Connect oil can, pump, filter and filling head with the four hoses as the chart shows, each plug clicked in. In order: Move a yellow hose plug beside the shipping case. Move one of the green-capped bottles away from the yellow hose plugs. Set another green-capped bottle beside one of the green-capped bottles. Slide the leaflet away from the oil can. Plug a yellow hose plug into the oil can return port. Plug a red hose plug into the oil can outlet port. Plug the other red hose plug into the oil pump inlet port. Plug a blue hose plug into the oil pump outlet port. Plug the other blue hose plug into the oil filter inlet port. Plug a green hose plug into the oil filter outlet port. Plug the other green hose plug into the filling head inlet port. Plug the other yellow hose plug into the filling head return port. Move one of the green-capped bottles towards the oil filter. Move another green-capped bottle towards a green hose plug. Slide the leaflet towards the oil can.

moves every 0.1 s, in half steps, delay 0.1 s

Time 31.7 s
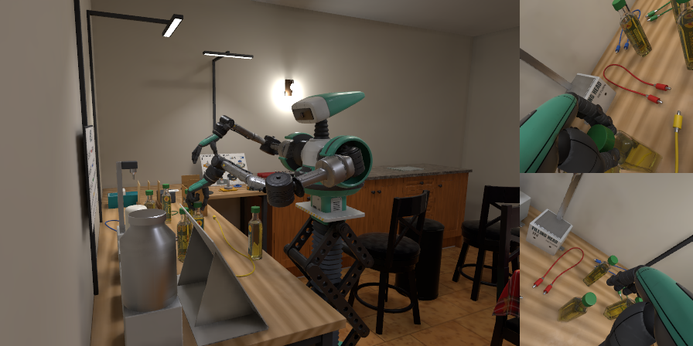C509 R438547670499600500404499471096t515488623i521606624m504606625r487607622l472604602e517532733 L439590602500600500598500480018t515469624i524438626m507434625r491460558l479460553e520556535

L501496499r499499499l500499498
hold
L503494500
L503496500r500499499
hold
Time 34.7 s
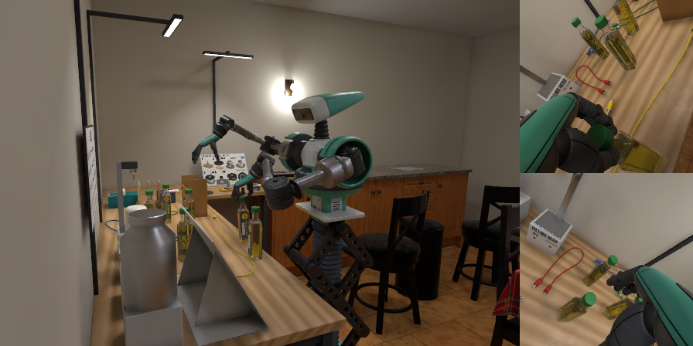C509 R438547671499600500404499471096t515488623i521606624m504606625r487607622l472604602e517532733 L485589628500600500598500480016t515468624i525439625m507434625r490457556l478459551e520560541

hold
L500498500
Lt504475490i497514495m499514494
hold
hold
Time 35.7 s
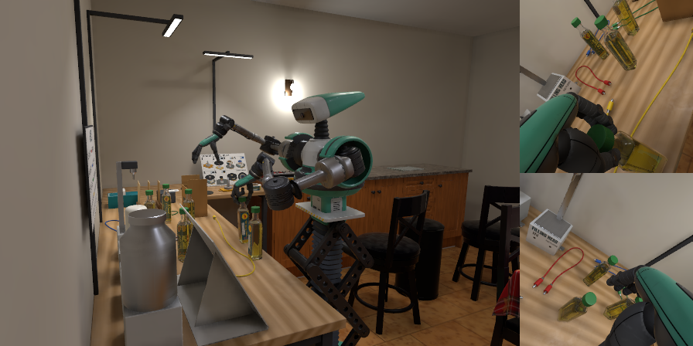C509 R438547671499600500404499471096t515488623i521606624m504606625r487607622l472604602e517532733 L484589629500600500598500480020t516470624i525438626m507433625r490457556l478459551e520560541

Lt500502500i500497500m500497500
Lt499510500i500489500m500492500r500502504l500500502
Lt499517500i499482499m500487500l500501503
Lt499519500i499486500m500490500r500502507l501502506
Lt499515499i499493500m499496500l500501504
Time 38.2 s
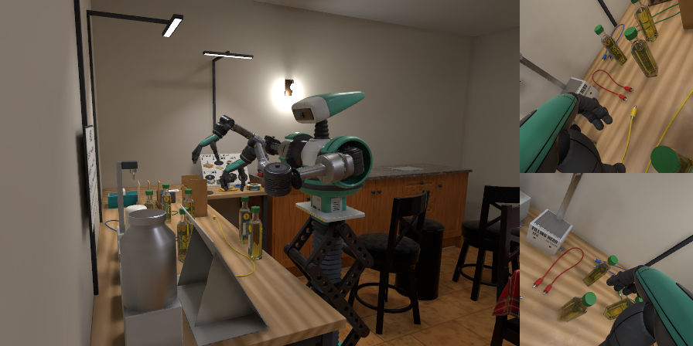C509 R438547670499600500404499471096t515488623i521606624m504606625r487607622l472604602e517532734 L471571615500600500599500483054t515487625i524419625m506418625r490459566l478460559e519547533

L422498426500494500500e516494466
L422498426499494501500e513492471
L422496426500494503500e511492477
L423498424500494503500e509494481
L422498423501492501500
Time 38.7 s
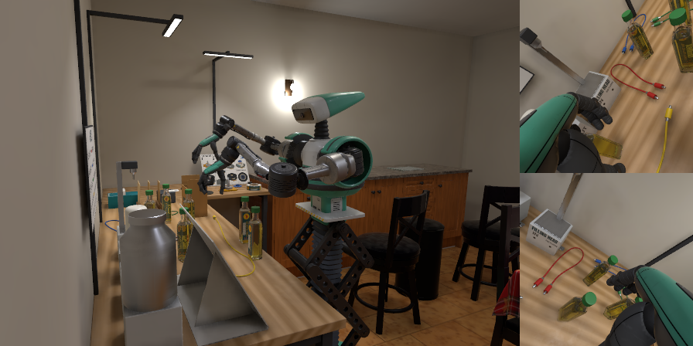C509 R438547671499600500404499471096t515488623i521606624m504606625r487607622l472604602e517532733 L451571597500600500599500488054t515487625i524419625m506418625r490459566l478460559e522546526

L423498424500492500500
L426500427499490501500
L436500437500490503500
L451504447499488501500
L472504468
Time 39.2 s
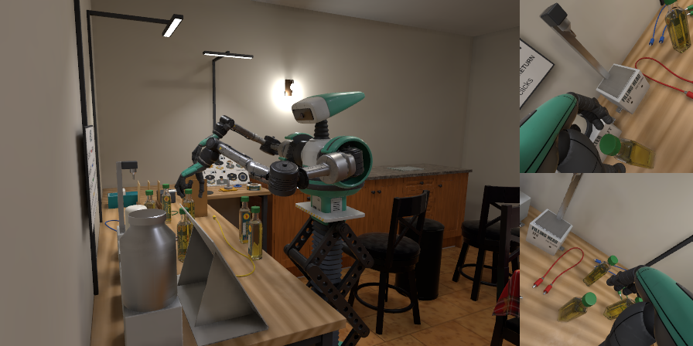C509 R438547670499600500404499471096t515488623i521606624m504606625r487607622l472604602e517532733 L433571579500600500600500496054t515487625i524419625m506418625r490459566l478460559e522545527

hold
hold
hold
hold
L500500500
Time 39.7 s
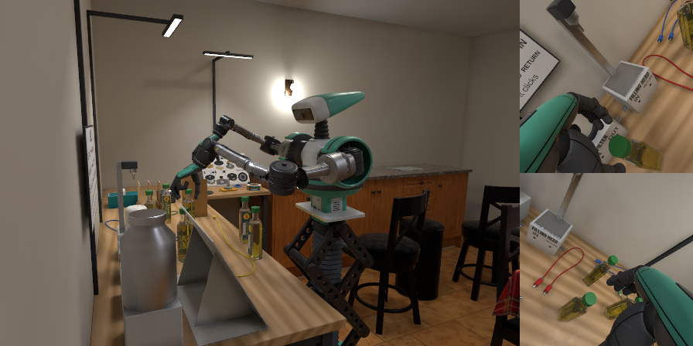C509 R438547671499600500404499471096t515488623i521606624m504606625r487607622l472604602e517532733 L432572578500600499600500498054t515487625i524419625m506418625r490459566l478460559e522545527

L499500501
hold
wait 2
L497520494
L491538489
L491550486
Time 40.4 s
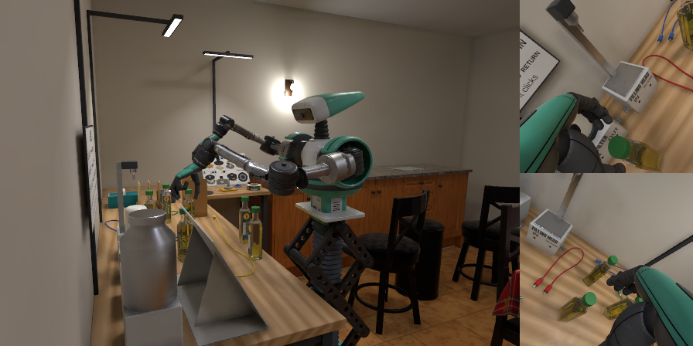C509 R438547671499600500404499471096t515488623i521606624m504606625r487607622l472604602e517532733 L431574577500600499600500498054t515487625i524419625m506418625r490459566l478460559e522546527

L493544490
L497542494
L499538499e506512497
L500538500e506512497
L500536500e504512498
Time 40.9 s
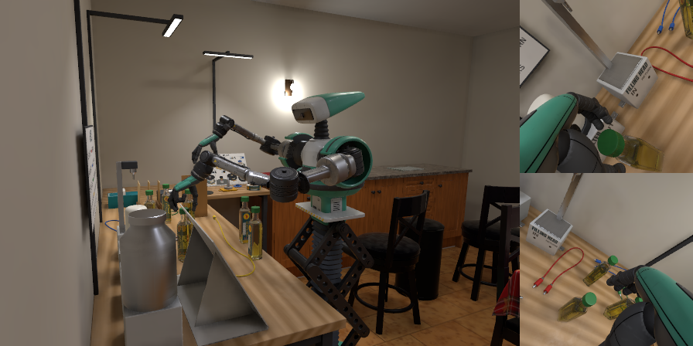C509 R438547670499600500404499471096t515488623i521606624m504606625r487607622l472604602e517532733 L430585576500600499600500497054t515487625i524419625m506418625r490459566l478460559e523550526

L500524500
hold
hold
Lt500497500i500503500m500503500
Lt500495500i500505500m500505500
Lm500505500
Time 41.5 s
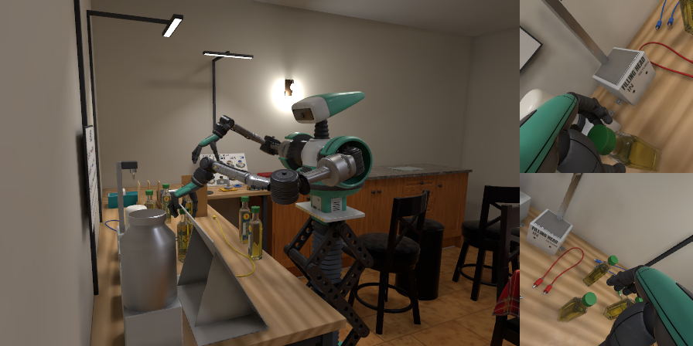C509 R438547671499600500404499471096t515488623i521606624m504606625r487607622l472604602e517532733 L430589576500600499600500498052t515486625i524420625m506420625r490459566l478460559e523552526

Lt500495500i500505500m500505500
Lt500495500i500505500m500505500
Li500505500m500505500
Lt500495500i500505500m500505500
Lt500495500i500505500m500505500
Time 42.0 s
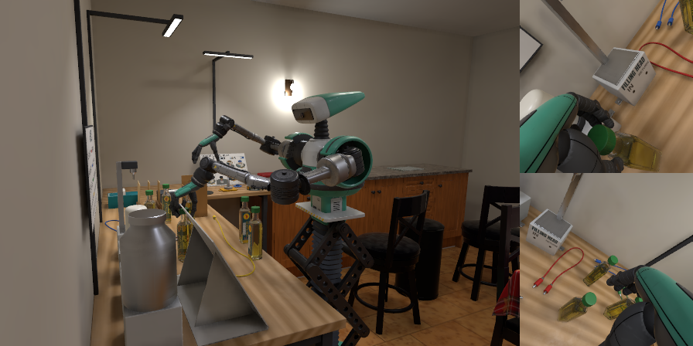C509 R438547670499600500404499471096t515488623i521606624m504606625r487607622l472604602e517532733 L430589576500600499600500498037t515479625i524428625m506428625r490459566l478460559e523552526

Lt500494500i500505500m500505500
Lt500494500i500505500m500505500
Lt500494500i500506500m500505500
Lt500494500i500506500m500503500
Lt500497500i500506500m500500499
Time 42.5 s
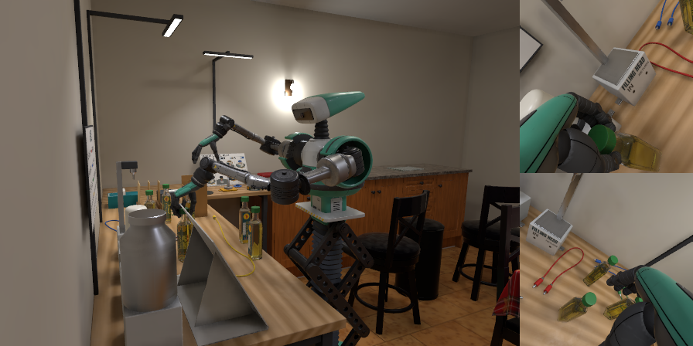C509 R438547670499600500404499471096t515488623i521606624m504606625r487607622l472604602e517532733 L430589576500600499600500498022t515472625i524435626m506434626r490459566l478460559e523552526

Lt501493498i499503499m500504498
Lt502482494i498508497m500509496r500500497l501500498
Lt502479492i498509496m500511496
Li498510496l501500497
Li498511497m500511497r500500497
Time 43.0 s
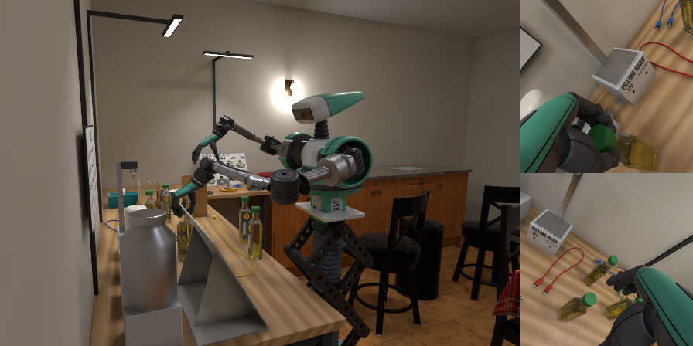C509 R438547670499600500404499471096t515488623i521606624m504606625r487607622l472604602e517532733 L430589576500600499600500498019t516469624i524437625m506434625r490459564l479460558e523552526

Lt501481494m500511496l501500498
Lr500500497l500500498
hold
L503498500501500499500i499510497r500500497l500500498
hold
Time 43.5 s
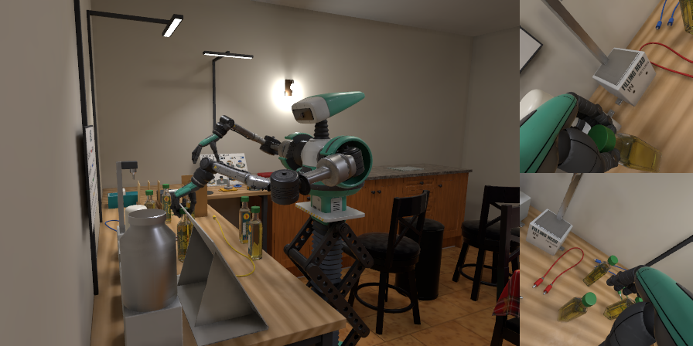C509 R438547670499600500404499471096t515488623i521606624m504606625r487607622l472604602e517532733 L430589576500600499600500498019t515469624i524437625m507435625r490460560l479460555e524552526

Lr500499497l500499498
hold
hold
L501496499r499499499l500499498
hold
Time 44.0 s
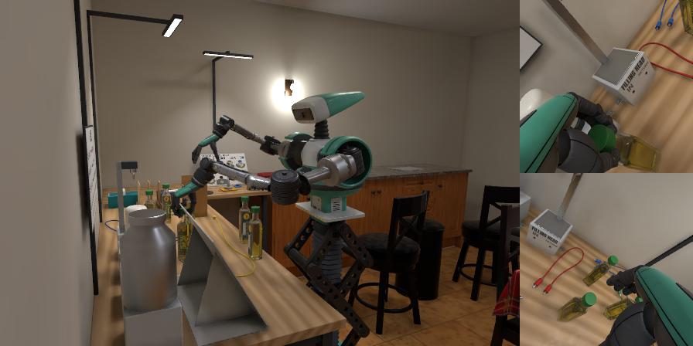C509 R438547670499600500404499471096t515488623i521606624m504606625r487607622l472604602e517532733 L430589576500600500600500498018t515469624i525437625m507435625r490459557l478459552e524552526

hold
L501496501r500499499
hold
hold
L504476501
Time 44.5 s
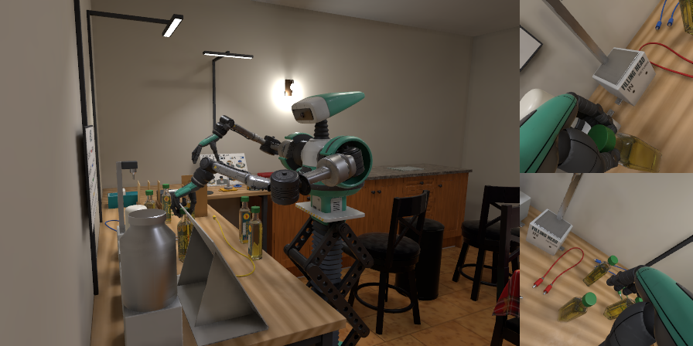C509 R438547670500600500404500471096t515488623i521606624m504606625r487607622l472604602e517532733 L430589576500600500600500498018t515469624i525437625m507435625r490457556l478459551e524552526

L510460504
L536458517t502479493i497510496m499511496
L564476531t502477492i497512496m499513495
L584488539t503474490i497513495m499514494
L589490540t503473490i498514495m499515494e519504474
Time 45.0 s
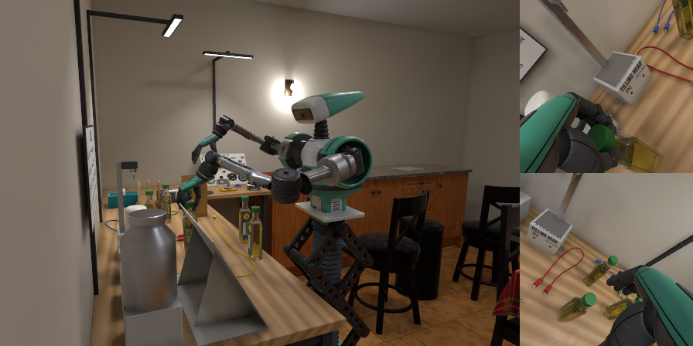C509 R437547670500600500404500471096t515488623i521606624m504606625r487607622l472604602e517532733 L439583580500600500600500498018t515469624i524437625m506435625r490457556l478459551e526551522

L589494540e518504478
L589496540t503474490e514504483
L587498542e511506488
L589498543e507506493
L587496545
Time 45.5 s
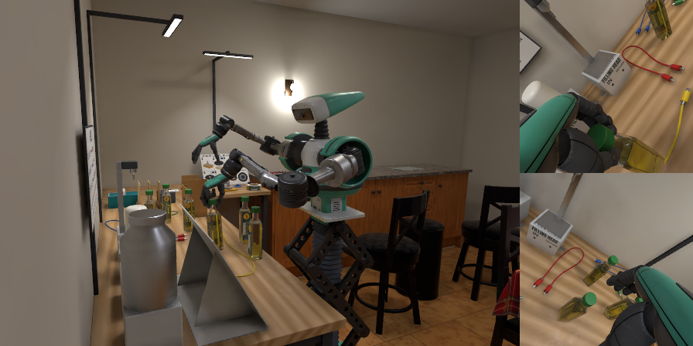C509 R438547670500600500404500471096t515488623i521606624m504606625r487607622l472604602e517532733 L461583590499600500600501498016t516468624i524438625m505435626r490457556l478459551e530553518

L589498546
L587496545
L587498545
L586498546
L582500545t501475490e482504524
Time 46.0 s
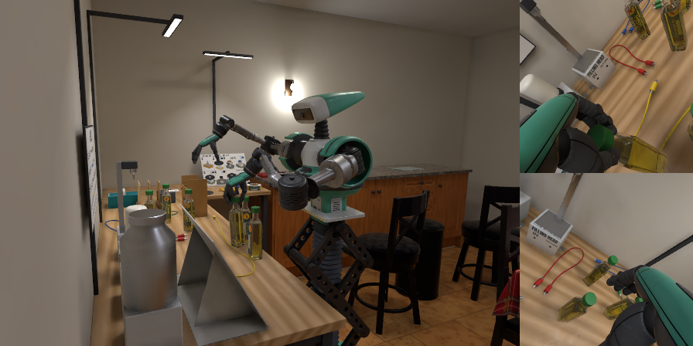C509 R438547670500600500404500471096t515488623i521606624m504606625r487607622l472604602e517532733 L483583601499600500600501498016t516468624i524439625m505435626r490457556l478459551e529556521

L559512531
L533528518
L511530505
L504524501
hold
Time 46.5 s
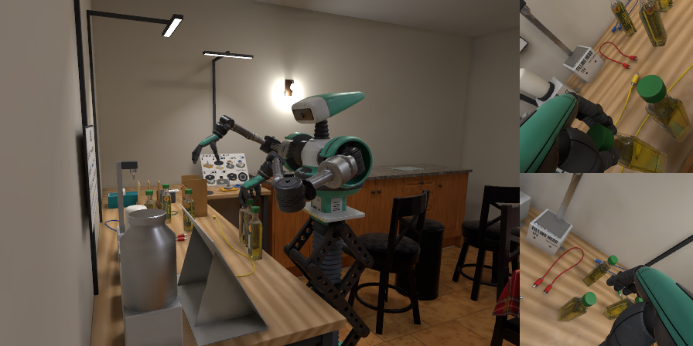C509 R438547671499600500404499471096t515488623i521606624m504606625r487607622l472604602e517532733 L493588606500600500600500498016t515467624i524439625m505435626r490457556l478459551e528558523

L500502500m501516493
hold
hold
hold
hold
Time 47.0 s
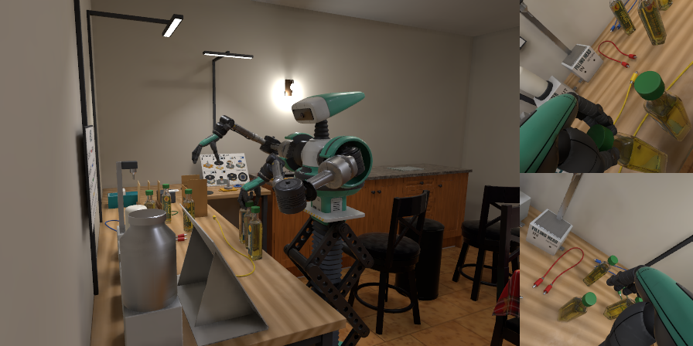C509 R438547671499600500404499471096t515488623i521606624m504606625r487607622l472604602e517532733 L493589606500600500600500498016t515468624i524439625m505434626r490457556l478459551e528559523

L500500500t501481494i498509497m500513495
Lt500494498i499503499m500504498
Lt500501500i500499500m500499500
Lt500501500
Lt500501500i500498500m500498500
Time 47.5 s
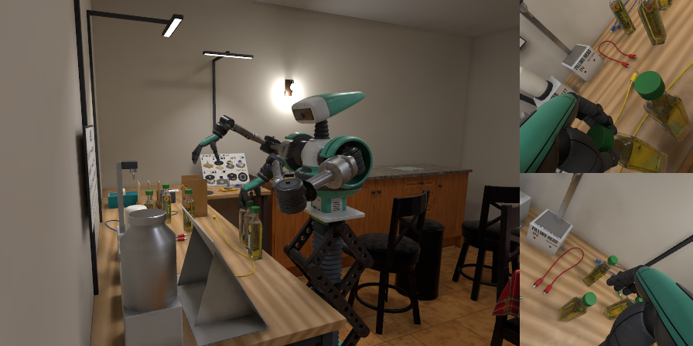C509 R438547671499600500404499471096t515488623i521606624m504606625r487607622l472604602e517532733 L493589606500600500600500498019t515470624i525438625m505433626r490457556l478459551e528559523

Lt500501500i500497500m500498500
Lt500505500i500493500m500494500r500501501l500501501
Lt500513500i500488501m501490500r500503503
Lt501518499i499486500m501489499r500502506l500501504
Lt500517499i499490500m501493499l501501504
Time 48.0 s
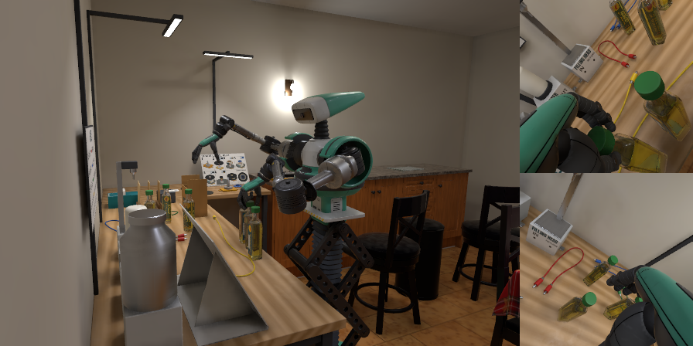C509 R438547671499600500404499471096t515488623i521606624m504606625r487607622l472604602e517532733 L493589606500600500600500498037t515479624i525429625m506425626r490459558l478459552e528559523

L501500499t500512499r500500503l501501506
Lt500502500r500500502
L501498501t500496501r500500502l500501504
L501490501t500494501r500500502l500500502
L500478500r500500502
